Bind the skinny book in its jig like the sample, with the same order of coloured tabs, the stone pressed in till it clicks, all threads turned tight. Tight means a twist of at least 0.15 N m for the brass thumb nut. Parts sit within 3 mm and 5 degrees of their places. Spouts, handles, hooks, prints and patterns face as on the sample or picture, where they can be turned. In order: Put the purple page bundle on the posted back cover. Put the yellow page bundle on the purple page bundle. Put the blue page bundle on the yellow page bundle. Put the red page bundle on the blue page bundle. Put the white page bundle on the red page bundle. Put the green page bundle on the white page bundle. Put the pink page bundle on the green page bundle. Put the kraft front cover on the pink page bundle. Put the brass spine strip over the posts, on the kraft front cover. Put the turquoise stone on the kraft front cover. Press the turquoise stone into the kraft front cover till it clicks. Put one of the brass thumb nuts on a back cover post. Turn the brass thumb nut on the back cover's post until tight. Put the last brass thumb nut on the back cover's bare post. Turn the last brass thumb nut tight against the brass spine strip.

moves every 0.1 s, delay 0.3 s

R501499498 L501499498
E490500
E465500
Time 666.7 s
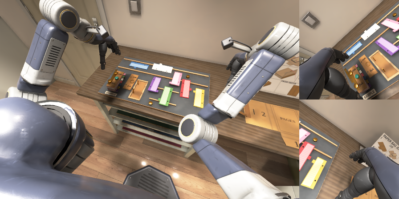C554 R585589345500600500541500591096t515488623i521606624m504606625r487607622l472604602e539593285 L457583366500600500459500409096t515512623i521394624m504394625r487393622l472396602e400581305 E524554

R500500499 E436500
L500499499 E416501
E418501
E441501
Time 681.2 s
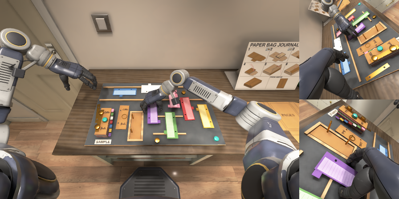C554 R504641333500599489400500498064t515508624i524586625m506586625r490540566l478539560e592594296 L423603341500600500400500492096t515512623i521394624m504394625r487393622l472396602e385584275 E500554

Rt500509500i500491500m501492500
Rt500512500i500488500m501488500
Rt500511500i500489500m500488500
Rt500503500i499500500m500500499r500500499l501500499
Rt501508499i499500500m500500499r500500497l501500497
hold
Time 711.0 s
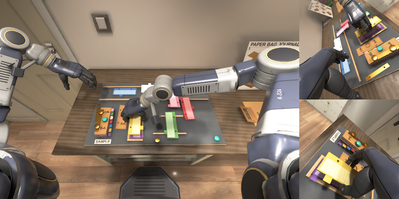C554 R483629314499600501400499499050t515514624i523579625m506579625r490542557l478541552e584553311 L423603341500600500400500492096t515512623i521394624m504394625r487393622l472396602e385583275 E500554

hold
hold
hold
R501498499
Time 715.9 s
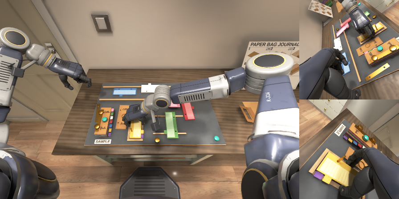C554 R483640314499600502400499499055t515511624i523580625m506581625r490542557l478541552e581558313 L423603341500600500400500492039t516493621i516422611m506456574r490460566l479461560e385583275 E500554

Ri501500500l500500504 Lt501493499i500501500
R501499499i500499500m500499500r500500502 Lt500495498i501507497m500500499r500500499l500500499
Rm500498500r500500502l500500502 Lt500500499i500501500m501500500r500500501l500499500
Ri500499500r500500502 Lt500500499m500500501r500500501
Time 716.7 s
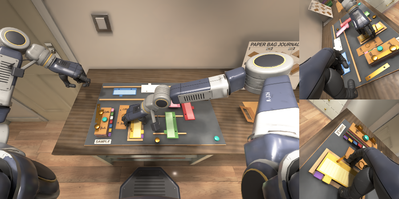C554 R483640314499600502400499499063t515508624i524586625m506586625r490540565l478539559e581558313 L423603341500600500400500492017t517477606i517432608m506457574r490460566l479460560e385583275 E500554

R501488498 Ll500500501
R501478499 Lm500500501
R504466500e507481496
R510459501e515479492 L503500500
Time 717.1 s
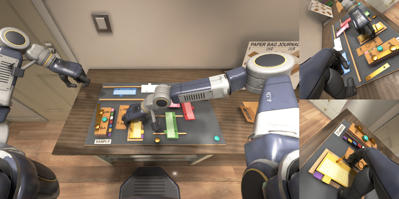C554 R483638314499600502400499499063t515508624i524586625m506586625r490540566l478539560e582558312 L423603341500600500400500492013t517473606i517434607m506456574r490460566l478461560e385583275 E500554

R527462506500501500500e531486483 L509504503
R544470512499502500500e543495474 L518510508500501500500
R555477516499502500500e548501467 L532517516500502500500
R559481517499502500500e546506463 L542523522500503500500
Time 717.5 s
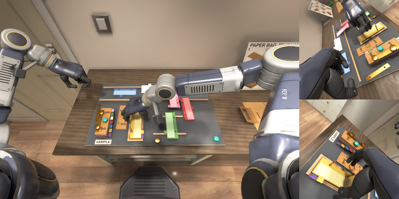C554 R487624314499600503400499499063t515508624i524586625m506586625r490540566l478539560e586551310 L423604342500600500400500492016t517475606i517431608m506456574r490460566l478461560e385584275 E500554

R559483517499502500500e541506461 L547527525500504500500
R559483517499502499500e534505462 L547529526501503500500
R559483517499502499500e528504464 L544531524501503500500
R558483517499503499500e521502468 L538533520
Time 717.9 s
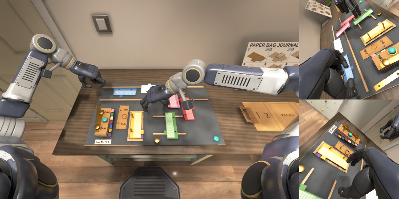C554 R513613322498600502400498503063t515508624i524586625m506586625r490540566l478539560e609551292 L440614351500600499400500496016t517475606i517431608m506456574r490460566l478461560e392587285 E500554

R555484516e516503473 L526537513501502500500
R550485514499502499500e511501479 L514537507
R537488511e506500488 L505530503
R523493507500501499500e502499495 L500523500
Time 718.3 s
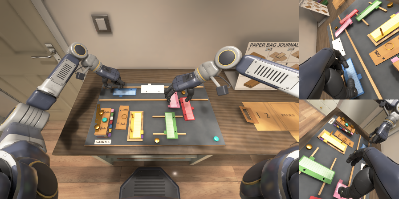C554 R538606330499600501400499506063t515508624i524586625m506586625r490540566l478539560e619552277 L456629360500600499400500500016t517475606i517431608m506456574r490460566l478461560e402591294 E500554

R510497503 L499511499
L499503498
hold
hold
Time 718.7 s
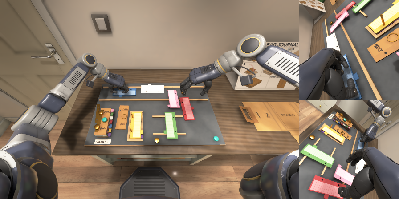C554 R549603333499600500400499508063t515508624i524586625m506586625r490540566l478539560e621552272 L457639361500600500400500500016t517475606i517431608m506456574r490460566l478461560e405594293 E500554

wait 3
R498499499 L500499498
hold
L499499498
hold
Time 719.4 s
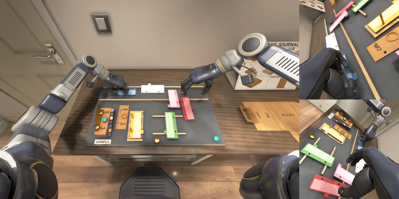C554 R550603333500600500400500508063t515508624i524586625m506586625r490540566l478539560e621552272 L457639361500600500400500500016t517475606i517431608m506456574r490460566l478461560e405594293 E500554

R500500498
L500503499
L500508499
L500512499
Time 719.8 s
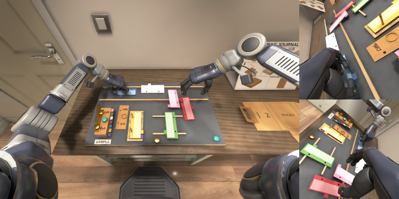C554 R549603333500600500400500508063t515508624i524586625m506586625r490540566l478539560e621552273 L457639361500600500400500500016t517475606i517431608m506456574r490460566l478461560e405595293 E500554

L500513499
L500511499
L499509499
L499507499
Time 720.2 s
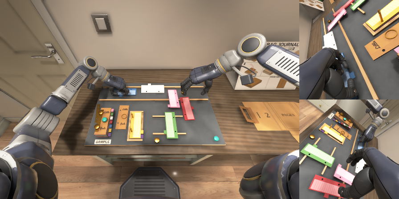C554 R549603333500600500400500508063t515508624i524586625m506586625r490540566l478539560e621552272 L457643361500600500400500500016t517475606i517431608m506456574r490460566l478461560e405596293 E500554

L500503499
hold
hold
Lt501495500i501505500
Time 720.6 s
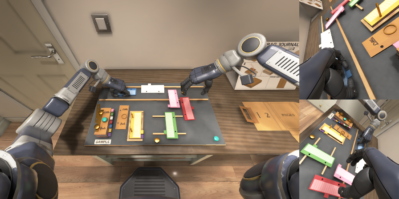C554 R549603333500600500400500508063t515508624i524586625m506586625r490540566l478539560e621552272 L457646361500600500400500500016t517475606i517432607m506456574r490460566l478461560e406597292 E500554

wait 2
Lt500498500i500505500
hold
Lt500498500i500505500
Lt500497500i501505500
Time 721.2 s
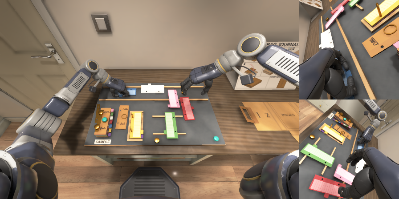C554 R549603333500600500400500508063t515508624i524586625m506586625r490540566l478539560e621552273 L457646361500600500400500500009t518470606i518436607m506456574r490460566l478461560e406598292 E500554

Lt500500499i500501500
Lt500499498i500502498m500500499r500500499l501500499
L499500499499500500500t500497498i500503498m500500497r500500497l501500497
hold
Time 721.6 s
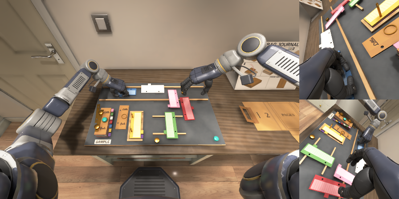C554 R549603333500600500400500508063t515508624i524586625m506586625r490540566l478539560e621552273 L457646361500600500400500500006t518469607i518440608m506456574r490460566l478461560e406597292 E500554

Li501505499m500500497r500500497l501500497
L500499499i501505498m500500497r500500497l501500498
L500494499m500500497l500500498
L500488499m500500497r500500497l500500498
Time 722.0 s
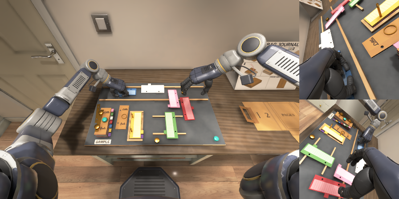C554 R549603333500600500400500508063t515508624i524586625m506586625r490540566l478539560e621552272 L457646361500600499400500500005t518468606i518439608m506456572r490460564l479461557e407597292 E500554

L499480499
L500474499m500500497r500499498l500499498e494488503
L500470499500498500500
L502470499500494500500
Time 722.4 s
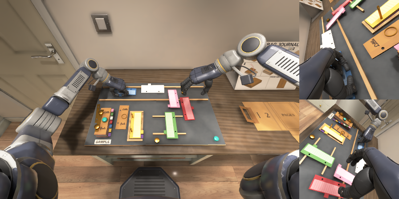C554 R549603333500600500400500508063t515508624i524586625m506586625r490540566l478539560e621552272 L457644361500600499400500500005t518468606i518440608m506456568r490460561l479461555e406597293 E500554

L507480500500483500500m500499499r500499499l500499499
L511492501500472500500
L513498500500467500500e493511484
L513499500501466500500e494509486
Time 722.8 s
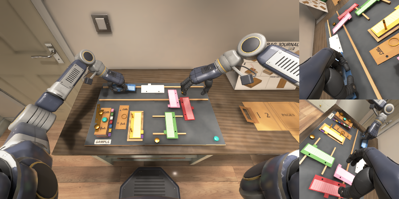C554 R549603333500600500400500508063t515508624i524586625m506586625r490540566l478539560e621552272 L458632361500600499400500496004t518468606i518440608m506456565r490459559l478460553e404592293 E500554

L514500500501465500500
L514500501500465500500
L514499501500465500500
L514499501500465500500
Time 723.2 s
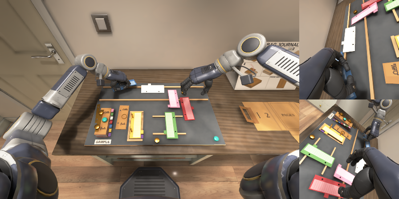C554 R549603333500600500400500508063t515508624i524586625m506586625r490540566l478539560e622552273 L464630362500600500415499447005t518468606i518440608m506455564r490458558l478459552e400598286 E500554

L514500501500465500500
L514500501500464500500
L513499501501464500500e523503517
L513499501501465500500e526500520
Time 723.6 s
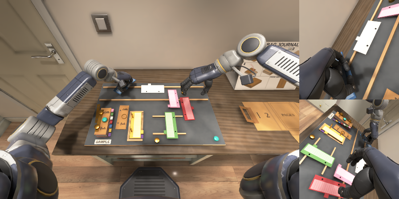C554 R549603333500600500400500508063t515508624i524586625m506586625r490540566l478539560e621552273 L470630363500600499453499412005t518468606i518440608m506455564r490458558l478459552e405601287 E500554

L513500501500465500500e531498522
L513500501500465500500e535497523
L512502501500467501500e536497521
L511506501500471501500e533498516
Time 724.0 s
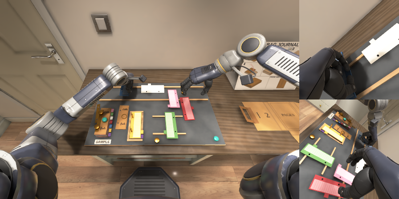C554 R549603333500600500400500508063t515508624i524586625m506586625r490540566l478539560e621552273 L476630363500600500504500400005t518468606i518440608m506455564r490458558l478459552e416602295 E500554

L506515500500483500500e520503506
R499499499 L502522499501494500500e507507497
L499523499
L498519499
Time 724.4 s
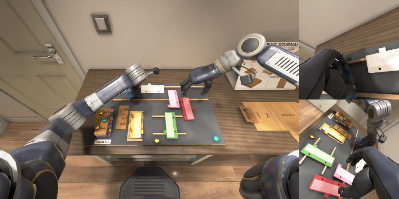C554 R549603333500600500400500508063t515508624i524586625m506586625r490540566l478539560e621552272 L481633364500600500548500412005t518468606i518440608m506455564r490458558l478459552e428602301 E500554

L498515499
L499510499
L500505499
hold
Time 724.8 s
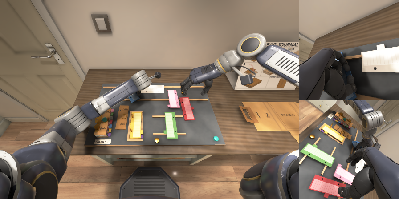C554 R549603333500600500400500508063t515508624i524586625m506586625r490540566l478539560e621552273 L481641364500600500550500413005t518468606i518440608m506455564r490458558l478459552e429605299 E500554

hold
Lr500499499
Lt500499500i500502499
L499498499t500501500i500499500r500501500
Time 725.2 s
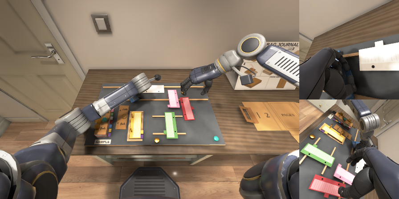C554 R549603333500600500400500508063t515508624i524586625m506586625r490540566l478539560e621552273 L481644364500600500550500413005t518468606i518439608m506455564r490458558l478459552e429606298 E500554

L499497499t500502500i500498500r500501501
L499497499500499500500t500503500i500497500
Lt500507501i499492500m500501503r500500502l500500502
L499497499t499508500i499491499m500501505l500501504
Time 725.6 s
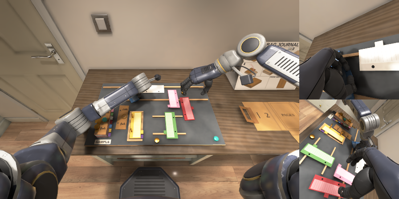C554 R549603333500600500400500508063t515508624i524586625m506586625r490540566l478539560e621552273 L481644364500600500549500413006t518468607i518439608m506455564r490458557l478459552e429606298 E500554

L499489499m500500506r500500502l500501503
L499481499t499502499m500500506r500500502
L500478498l500500502
L500480499m500500503r500500502
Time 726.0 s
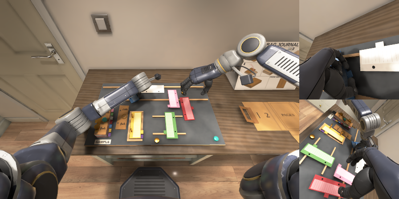C554 R549603333500600500400500508063t515508624i524586625m506586625r490540566l478539560e621552273 L481643364500600500550500414016t518475607i517432608m506456567r490459559l478459554e429605299 E500554

L500488499r500500502
L499495499l501500502
Lr500500502
hold
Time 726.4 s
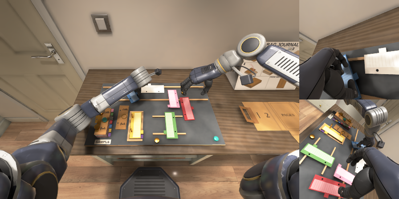C554 R549603333500600500400500508063t515508624i524586625m506586625r490540566l478539560e621552273 L481634364500600500550500414020t517477606i517429607m506456573r490459562l478460557e429602301 E500554

Lr500500502l500501501
hold
Lt500501501i500499502m500500501
Lt501505509i500492511m499500512
Lt502518517i501479517m498491532
Lt499528516i504473514m499463547r500501501
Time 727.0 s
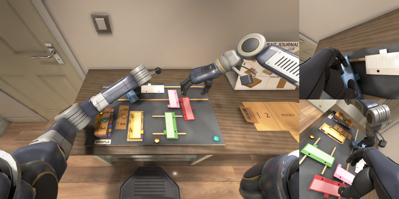C554 R549603333500600500400500508063t515508624i524586625m506586625r490540566l478539560e621552273 L481634364500600500550500414020t517477606i517429607m506456574r490459565l478461559e429602301 E500554

Lt500528507i506477505m501441537
Lt497518499i506488499m502454517
Lt498508498m502472502
Lm500489499
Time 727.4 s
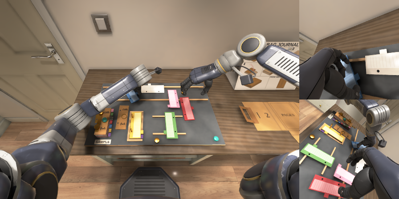C554 R549603333500600500400500508063t515508624i524586625m506586625r490540566l478539560e621552273 L481634364500600500550500414053t518494623i518407625m505446608r490459565l478461559e429602301 E500554

Li500499500
L499500499500501500500t500493502i500504502m500502500e497497501
L498500499500506500500t500484501i500516501m500512500
L496500499500514499500t500485501i500515501m500512500
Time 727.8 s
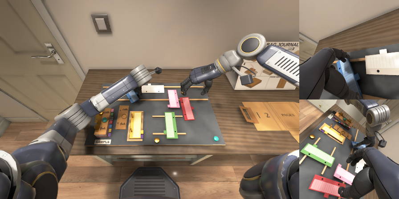C554 R549603333500600500400500508063t515508624i524586625m506586625r490540566l478539560e621552273 L481634364500600500550500414096t515513623i524395624m506395625r490460566l478461559e429602301 E500554

L493501499500525499500t500489500i500510499m500512500
L491501500500536500500t500499500i500498500m500502500e466502483
L490501500500542500500t500494500i500503500m500505500r500500498l501500499e463498481
L489501500500544499500t500497500m500504500r499500500l501500500e466496481
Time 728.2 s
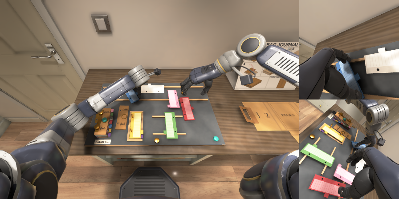C554 R549603333500600500400500508063t515508624i524586625m506586625r490540566l478539560e621552272 L480634364500600500541500409077t515499625i524409626m506405625r490460566l478461559e426602300 E500554

L489501500500544499500t500496500i500503500m500502500r499500500e471493484
L489501500500544499500t500500499i500501500m500501500r500500501l500500501e476490490
L490500501500544499500t500497500i500501500m500502500
L490500501500542499500t500501500i500501500m500502500
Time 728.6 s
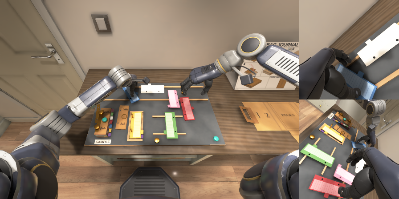C554 R549603333500600500400500508063t515508624i524586625m506586625r490540566l478539560e621552273 L477635365500600500483499401066t515493625i524412626m506411625r490460565l479461559e411602292 E500554

L492500500501534499500m500501500
L494500500501524499500
L497500499500514500500
hold
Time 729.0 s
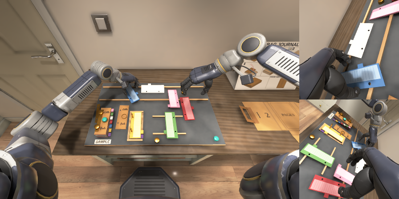C554 R549603333500600500400500508063t515508624i524586625m506586625r490540566l478539560e621552273 L473635365500600499427499432063t515491624i524413626m506413625r490460566l479461560e404597290 E500554

hold
L500505498
L500510498
L500512499
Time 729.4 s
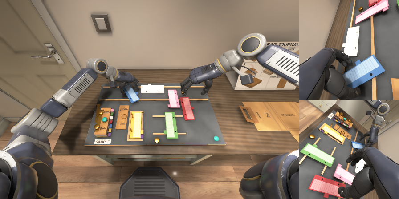C554 R549603333500600500400500508063t515508624i524586625m506586625r490540566l478539560e621552273 L471635365500600500413500451065t515493624i524413626m506413625r490460566l479461560e404596291 E500554

L500510499
L500506499
hold
hold
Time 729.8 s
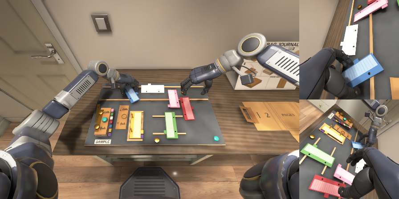C554 R549603333500600500400500508063t515508624i524586625m506586625r490540566l478539560e621552273 L471639365500600500413500450065t515493624i524413626m506413625r490460566l479461560e405598291 E500554

hold
Lt500492500i500508500m500508500
Lt500488500i500511500m500512500
Lt500489500i500511500m500512500
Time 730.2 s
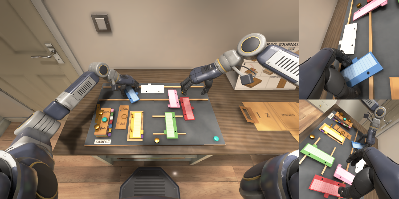C554 R549603333500600500400500508063t515508624i524586625m506586625r490540566l478539560e621552273 L471641365500600500413500450065t515493624i524413626m506413625r490460566l479461560e405598290 E500554

Lt500499500i500500499m500501500
Lt500494499i500500499m500501499r500500498l500500498
Lt500492499r500500497l501500497
Lt500491499i500504500m500504499
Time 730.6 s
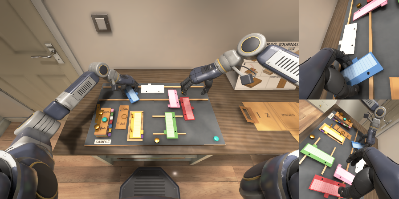C554 R549603333500600500400500508063t515508624i524586625m506586625r490540566l478539560e621552273 L471640365500600500413500450050t515487625i524422626m506422626r490460566l479461560e405598290 E500554

Li500505500m500506499r500500497l501499497
L500496499r500500497e499495502
L500491498r500500497l500500498e498493503
L500484498t501492499i499504500m500505499r500500497l500500498e497492504
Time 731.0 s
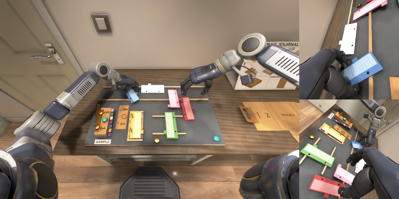C554 R549603333500600500400500508063t515508624i524586625m506586625r490540566l478539560e621552273 L471640365500600500413500450050t515485624i524420625m506420625r490460564l479461557e405598290 E500554

L500478499
L500472495500501500500r500499498l500499498
L503468486500504500500
L506473474500507500500
